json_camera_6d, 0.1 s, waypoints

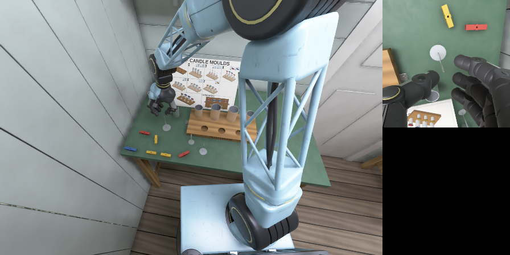R -148 -91 812, -15 53 84, -94 -34 4, 20, tips 0 -23 176, 30 20 178, 0 20 179, -30 20 178. Base. Camera 746, 0 -58 -82
{"arm": {"position": [-0.148, -0.091, 0.812], "rotation": [-0.304, 0.779, -0.548, -0.940, -0.338, 0.041], "gripper": 0.020, "thumb": [0.000, -0.023, 0.176], "index": [0.030, 0.020, 0.178], "middle": [0.000, 0.020, 0.179], "ring": [-0.030, 0.020, 0.178]}, "base": [0.000, 0.000, 0.000]}

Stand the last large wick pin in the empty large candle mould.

{"arm": {"position": [-0.148, -0.082, 0.824], "rotation": [-0.303, 0.779, -0.549, -0.940, -0.338, 0.040], "gripper": 0.010, "thumb": [0.000, -0.018, 0.176], "index": [0.030, 0.015, 0.178], "middle": [0.000, 0.014, 0.179], "ring": [-0.030, 0.015, 0.178]}, "base": [0.000, 0.000, 0.000]}
